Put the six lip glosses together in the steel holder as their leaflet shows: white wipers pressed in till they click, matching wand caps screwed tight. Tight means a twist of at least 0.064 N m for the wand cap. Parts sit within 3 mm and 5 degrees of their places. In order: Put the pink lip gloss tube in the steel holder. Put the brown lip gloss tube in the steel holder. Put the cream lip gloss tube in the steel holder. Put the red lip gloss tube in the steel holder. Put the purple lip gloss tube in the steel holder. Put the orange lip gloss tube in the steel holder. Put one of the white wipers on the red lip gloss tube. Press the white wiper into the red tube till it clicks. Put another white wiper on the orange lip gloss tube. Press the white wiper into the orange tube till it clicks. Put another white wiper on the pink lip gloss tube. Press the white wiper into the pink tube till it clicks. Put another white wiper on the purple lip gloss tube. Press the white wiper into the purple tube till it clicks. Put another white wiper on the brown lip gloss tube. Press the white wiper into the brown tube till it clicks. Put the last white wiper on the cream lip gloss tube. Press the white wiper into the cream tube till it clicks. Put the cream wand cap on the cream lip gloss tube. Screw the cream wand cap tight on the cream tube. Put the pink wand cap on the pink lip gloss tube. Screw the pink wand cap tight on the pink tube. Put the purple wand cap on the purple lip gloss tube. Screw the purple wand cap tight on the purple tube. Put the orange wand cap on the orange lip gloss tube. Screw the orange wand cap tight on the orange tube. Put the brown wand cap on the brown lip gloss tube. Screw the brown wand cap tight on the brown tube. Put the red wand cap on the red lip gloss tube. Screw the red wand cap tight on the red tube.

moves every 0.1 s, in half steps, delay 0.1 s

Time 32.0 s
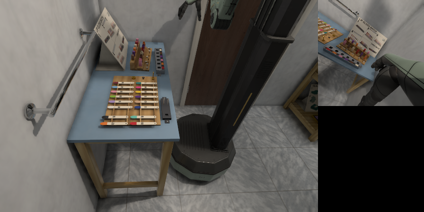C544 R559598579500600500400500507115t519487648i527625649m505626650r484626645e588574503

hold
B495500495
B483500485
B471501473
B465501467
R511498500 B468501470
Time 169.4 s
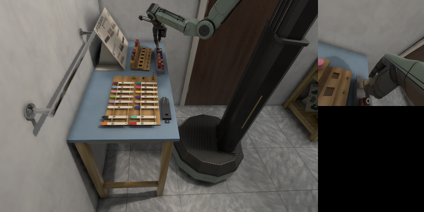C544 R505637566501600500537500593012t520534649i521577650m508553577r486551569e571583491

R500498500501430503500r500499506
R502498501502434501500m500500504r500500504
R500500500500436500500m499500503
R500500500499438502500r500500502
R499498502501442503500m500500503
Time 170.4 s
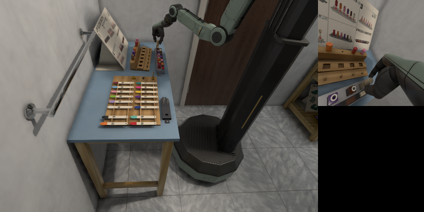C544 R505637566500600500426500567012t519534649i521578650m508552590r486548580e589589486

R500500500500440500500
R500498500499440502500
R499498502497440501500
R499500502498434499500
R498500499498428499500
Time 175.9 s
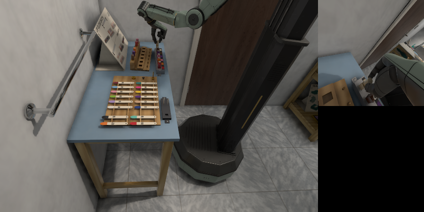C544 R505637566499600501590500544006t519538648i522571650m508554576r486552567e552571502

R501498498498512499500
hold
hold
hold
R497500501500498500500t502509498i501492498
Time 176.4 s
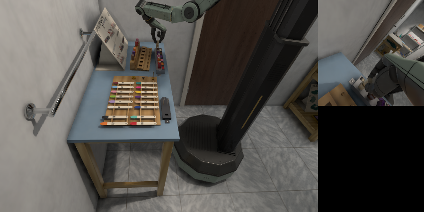C544 R505637565500600501596500528006t520538648i522571650m508554576r486552567e548567506

R497500501500496500500t500502500i500498500
R500500500500494500500t500499500i500501500
R501500498500490500500
R500502500500464500500t500499499i500501499
R500500500500436500500t500499500
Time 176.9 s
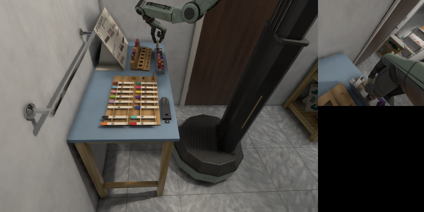C544 R505637566500600500595500533008t519536649i522573650m508554576r486552567e549568505

R501500498500422500500t500497500i499502500
R501500498502418501500t500498500
R502500501502418501500i500503500m500500501r500499501
R501500503502420501500i500503500m500499506r500498506
R499500502501422503500t500501500m500499504r500497508
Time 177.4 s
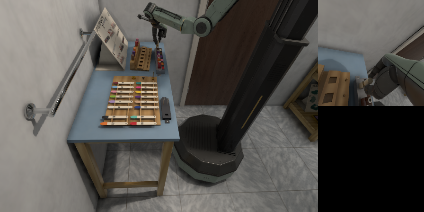C544 R505637566500600500550500586012t519534648i521575650m508554576r486552567e567582493

R500500500501426503500m500499508r500497508
R500500500502430501500m500501505r500499506
R500500500502434501500m500502505r500500504
R500500500501436503500m500500503r500500503
R499500502499440502500m500500502
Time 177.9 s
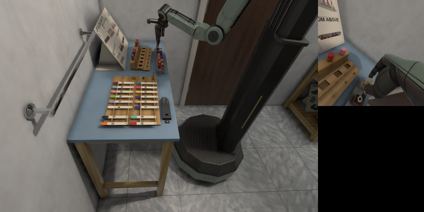C544 R505637566501600500483500599012t519535648i521578650m508554585r486549578e583588486

R499498502499444502500m500500502
R500498500499444502500m500500502
R500500500501444503500
R499500502501444503500
R500500500499444502500m500499501
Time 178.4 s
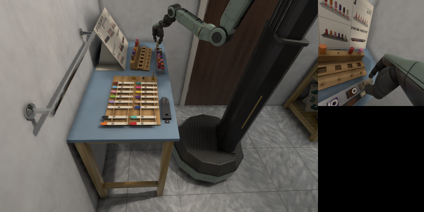C544 R505637566500600500433500574012t519535648i521578650m508553588r486548579e589589486

R499498502497442501500
R500500500498442499500
R499500502500442500500
R500500500499438502500
R500498500497434501500
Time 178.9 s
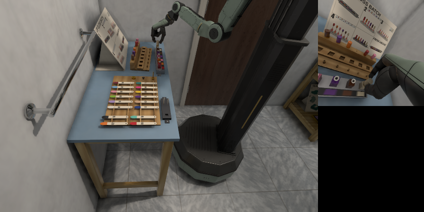C544 R505637566500600501404500528012t519535648i521578650m508553589r486548579e586587494

R500500500498430499500
R497500501498426499500
R498500499498422499500
R500498500499418497500
R500498500499418497500
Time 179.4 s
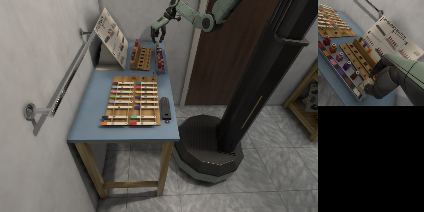C544 R505637566499600501409500460011t519535648i521578650m508553589r486548579e577579511

R498498499498420499500
R501498498498426499500
R501496498499430497500
R501498498499434497500
R501498498499452497500
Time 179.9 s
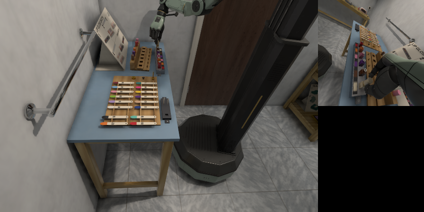C544 R505637566499600500460500408011t519535648i521578650m508553589r486548579e562563528

hold
R500498500501496498500
hold
Rt500499500
R498500499500502500500t500502500i500497500
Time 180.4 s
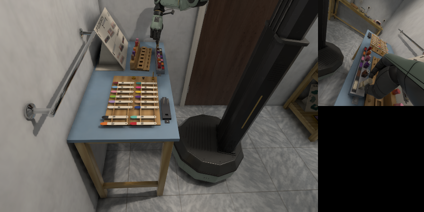C544 R505637565500600500481500402011t519535648i521578650m508553589r486548579e556555532

R498500499500504500500t500504500i500495500
R500500500500506500500
R502502501500506500500t500503500i500496500
R502502501500522500500t500499500i500498500
R500502500500548500500t501504499i501494498m500500499r500500499
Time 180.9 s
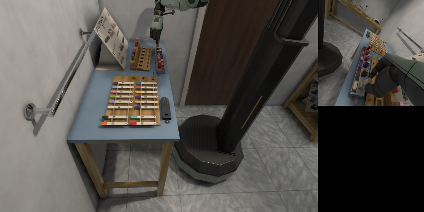C544 R505637566500600500477500403007t519537648i521574650m508553589r486548579e557556532

R500502500500562500500t501509498i501491497m500500496r500500496
R502500501500568500500t502512497i502489496
R502500501500576500500m500500496r500500496
R501500498502580501500t502512497i502489497m500500496r500500497
R501500498501580503500m500500496r500500497
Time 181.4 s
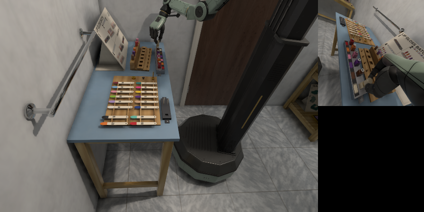C544 R505637566501600500427501431005t519538648i521572650m508553585r486548575e570572520

R502500501501582503500m500500496r500501497
R502500501499580502500m500500496r500501497
R500500500500574500500
R500500500502570501500m500500497r500501497
R501500498502566501500
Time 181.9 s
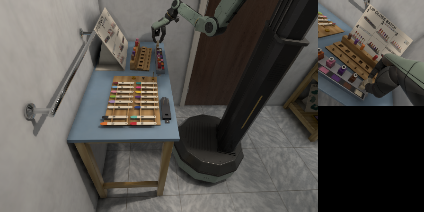C544 R505637566501600499400501500005t519538648i522572650m508553579r486549571e583584501

R501500498502562501500t503512497m500501497r500501498
R500500500502560501500
R500500500502560501500r500502499
R500500500503558499500
R498500499503556499500
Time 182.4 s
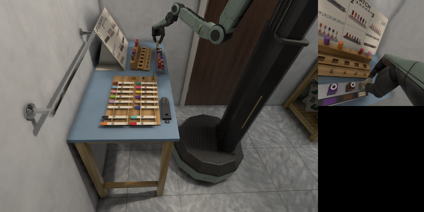C544 R505637566500600499418500557005t519539648i522572650m508554576r486551568e588588488

R499500497500556500500
R501500498500556500500
R500500500503558499500
R498500499503558499500
R498500499501558498500
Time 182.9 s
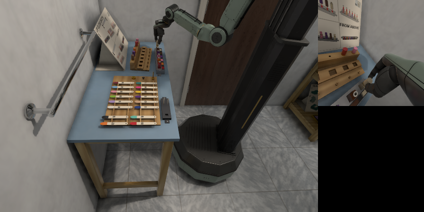C544 R505637566499600500459500591005t519538648i522572650m508554576r486552568e587589485

R500500500498562499500
R498500499500566500500
R498500499501570498500
R499500497499574497500
R499500497499578497500
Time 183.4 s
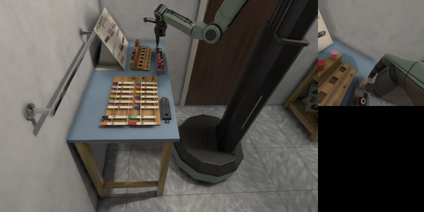C544 R505637566499600500519500598005t519538648i522572650m508554576r486552568e576586488

R498500499499582497500
R500500500499582497500t504512497
R500500500499582497500
R498500499498580499500
R500500500498570499500
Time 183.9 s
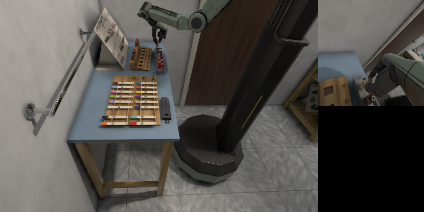C544 R505638566499600501582500557005t519539648i522572650m508554576r486552568e556575499

R500498500498540499500
hold
Rt503511497i501490497
Rt502507498i500494498
R500500500t501504499i500497499
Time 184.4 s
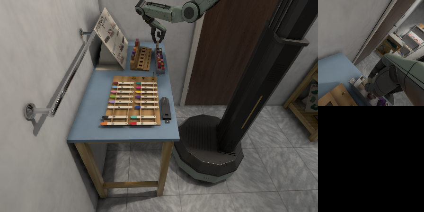C544 R505637565500600501596500528006t520538648i522572650m508554576r486552568e548567506

R500500500498498499500t500501500i500499500
R500500500500496500500t499500500i501500500
R500500500500494500500t500499500
R500500500500484500500i500500499
R500500500500458500500t500499500i499501500
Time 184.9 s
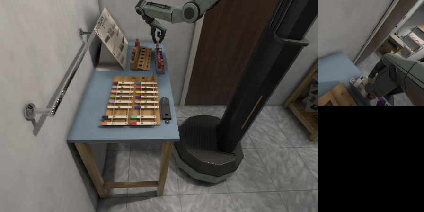C544 R505637565500600500595500530008t520537649i522574650m508554576r486552568e549568506

R500502500500432500500t500497500i499503500
R500500500502422501500i500503500
R502500501502418501500t500499500m500500502r500499502
R502500501502418501500i500502500m500499506r500498505
R500500500502422501500m500499507r500497508
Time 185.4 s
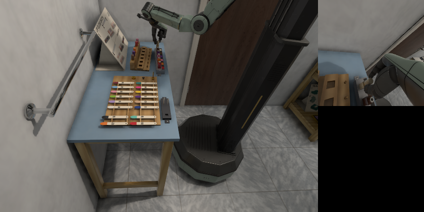C544 R505637566500600499561501580012t520534649i521577650m508554576r486552568e564580495

R500500500502424501500m500499504r500497508
R500500500501426503500m500498505r500499506
R500500500501432503500m500498505r500500504
R500500500501434503500
R499500502501438503500m499500503
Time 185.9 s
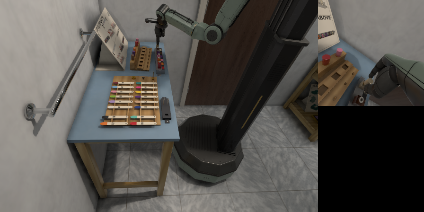C544 R505637566501600500493500600011t520534649i521578650m509551585r486549578e581587487

R499500502499442502500m499501502
R499500502499444502500
R500500500501444503500i499500500m500501502
R500500500501444503500
R500500500499444502500m500501501
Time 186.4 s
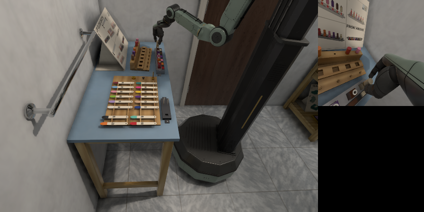C544 R505637566500600500440500580011t520535649i521578650m508551588r486549579e588589485

R499500502500444500500
R499498502500442500500
R498500499497442501500
R497500501497442501500
R500500500498438499500
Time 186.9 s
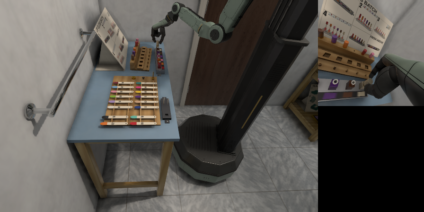C544 R505637566500600501407500536012t520535649i520578650m508552589r486549579e587587492

R500498500498432499500
R499498502498428499500
R499500502498424499500
R500500500498422499500
R498498499498420499500
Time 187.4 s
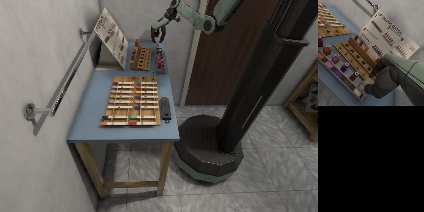C544 R505637566500600501404500471012t520535649i520578650m508552589r486549579e579581508

R499498497498420499500
R501498498499420497500
R500498500499426497500
R498498499499432497500
R501498498499436497500
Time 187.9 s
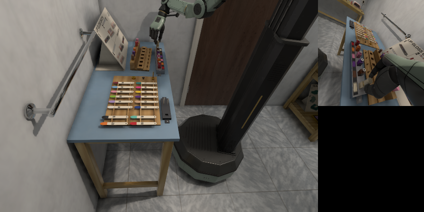C544 R505637566499600501450500413012t520535649i520578650m508552589r486549579e565566526

R501496498499456497500
hold
hold
hold
R500500500500502500500t499501500i500499500
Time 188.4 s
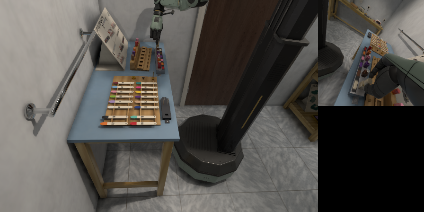C544 R505637565500600500481500402012t520535649i520578650m508552589r486549579e556556532

R500502500500504500500t500505500i501495500
R500502500500506500500
R500502500500510500500t500505500i501495500
R500502500500532500500t500503499i500497499
R500500500500554500500t501507498i501492498m500500497r500500498
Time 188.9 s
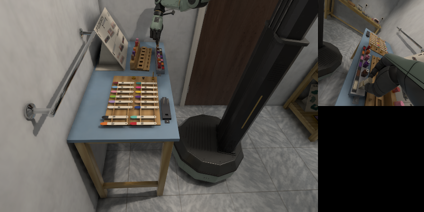C544 R505637566500600500476500403006t520538649i521574650m508552589r486549579e557557531

R503500499500562500500t502512496i502488496m500500496r500500496
R500500500499568502500
R500502500499576502500t502513496i502488496m500500496r500500497
R500502500502580501500m500500496r500500497
R502500501502582501500m500500496r500500497
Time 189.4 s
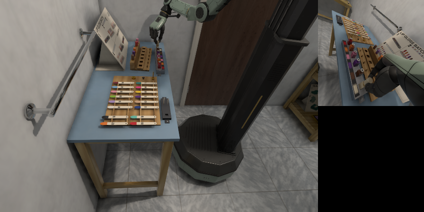C544 R504638566501600499424500435004t519539648i522573650m508552585r486549575e571573519

R503500499501582503500m500500496r500501497
R501500498501578503500m500500496r500501497
R500500500500572500500
R502500501500568500500m500500497r500501497
R500500500502566501500
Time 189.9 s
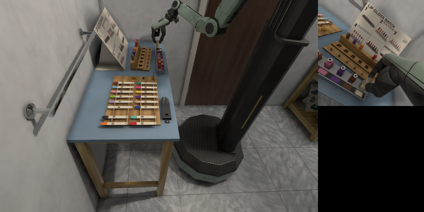C544 R505638566501600499400501504004t519539648i522573650m508553579r486550571e583585500

R500500500502562501500t503512497i501489497m500501498r500501498
R501500498502560501500
R500500500503558499500
R500500500503556499500
R500500500502556501500
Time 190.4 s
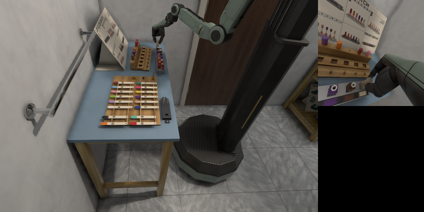C544 R505638566500600499420500559005t519540648i522573650m508554576r486551568e588588488

R501500498500558500500
R498500499501558498500
R498500499501556498500
R498500499501556498500
R500500500501560498500
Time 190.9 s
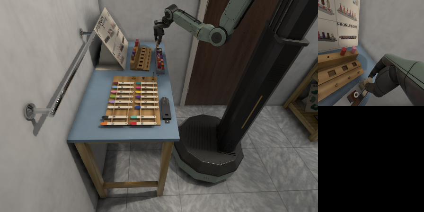C544 R505638566499600499462500593005t519540648i522573650m508554576r486551568e587588485

R500500500501564498500
R498500499501566498500
R498500499501570498500
R498500499499576497500
R498500499498580499500
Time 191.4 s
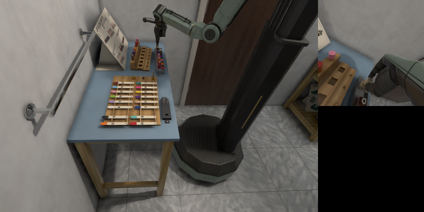C544 R505638566499600500524500597005t519540648i522573650m508554576r486551568e575585489

R498500499498580499500
R501500498499582497500
R501500498499582497500
R498500499499580497500
R500500500496560498500t504512496i501488496r500501499
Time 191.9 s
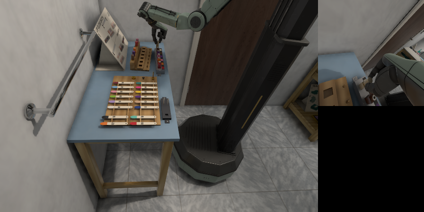C544 R505638566499600501585500553005t519540648i522573650m508554576r486551568e555574500

R500498500496528498500
hold
hold
R500500500500498500500t501510498i501492498
R500500500500496500500t500503499i500497499
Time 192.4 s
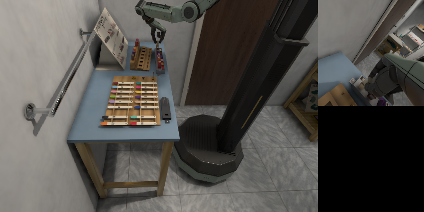C544 R505638565500600500596500528005t521539648i521573650m508554576r486552567e548567506

R500500500500496500500t499500500i500501500
R500500500500490500500t500499500
R500500500500462500500t500499500i500501500
R500500500500436500500t500499500
R501500498500424500500t500498500i500502500
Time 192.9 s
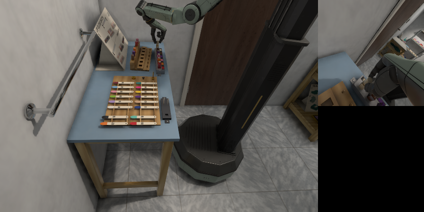C544 R505638566500600500591500542008t521538649i521575650m508554576r486552567e551570503

R500500500502418501500
R502500501502418501500
R502500501502420501500t500499500m500500502r500498505
R499500502501422503500t499499500i499501500m500499509r500496508
R500500500501426503500m500499506r500497509
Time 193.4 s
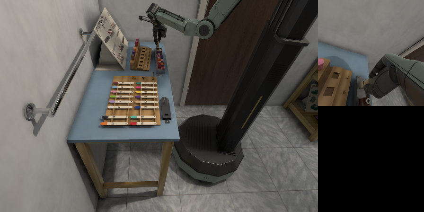C544 R505638566501600500537500593011t521536649i521577650m508554576r486551568e571583491

R500500500502430501500r500499507
R500500500502434501500m500499505
R499500502501436503500r500500503
R499500502499440502500
R500498500499444502500m500501502
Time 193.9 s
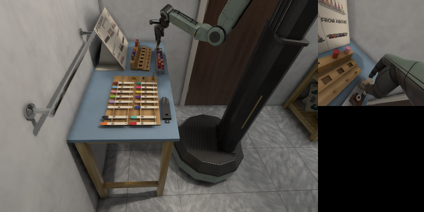C544 R505638566501600500471500596011t520535649i520578650m508551586r486548579e585588485

R500500500499444502500m500501502
R500500500499444502500
R499498502499444502500
R499500502499444502500
R497500501499444502500
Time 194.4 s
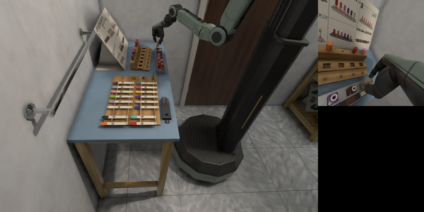C544 R505638566501600500426501567011t520535649i520578650m508552589r487548580e589588487

R498500499499442502500
R500498500499440502500
R500500500498438499500
R499500502498434499500
R499500502498430499500
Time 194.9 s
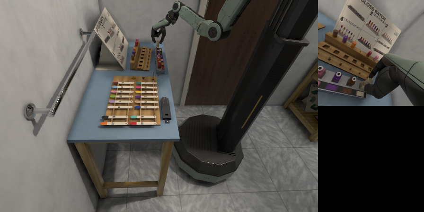C544 R505638566500600501401500516011t520535649i520578650m508552589r487548580e585586496

R500500500498426499500
R500498500498422499500
R498498499498420499500
R498498499498418499500
R501498498499420497500
